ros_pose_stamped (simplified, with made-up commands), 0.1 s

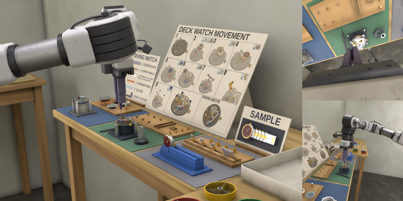R 650 211 943, 1 0 -100, 17 -99 0, 8. Base. Camera 369 -1132 1281, 26 93 -25, 96 -28 -5
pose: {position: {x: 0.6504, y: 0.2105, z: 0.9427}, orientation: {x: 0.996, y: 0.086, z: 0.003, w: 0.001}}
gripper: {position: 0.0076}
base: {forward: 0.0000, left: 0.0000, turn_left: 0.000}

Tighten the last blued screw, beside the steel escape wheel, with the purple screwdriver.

pose: {position: {x: 0.6501, y: 0.2109, z: 0.9417}, orientation: {x: 0.972, y: 0.234, z: 0.003, w: 0.001}}
gripper: {position: 0.0004}
